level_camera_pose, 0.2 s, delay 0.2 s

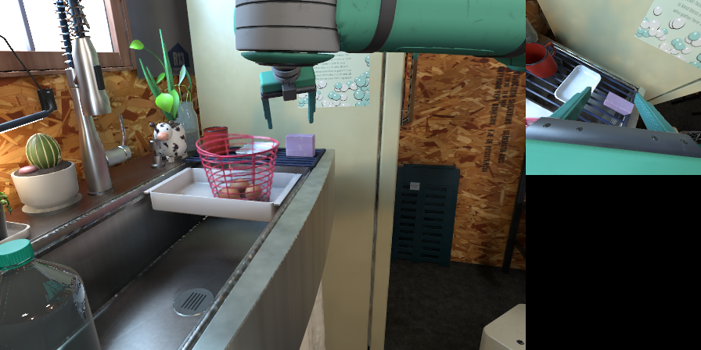R 68 154 927, 7 77 63, 100 -9 -1, 103. Camera 1222, -2 32 95, 100 6 0
R517539482507577563600491499103

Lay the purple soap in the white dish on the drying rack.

R521539481519577561596499472103
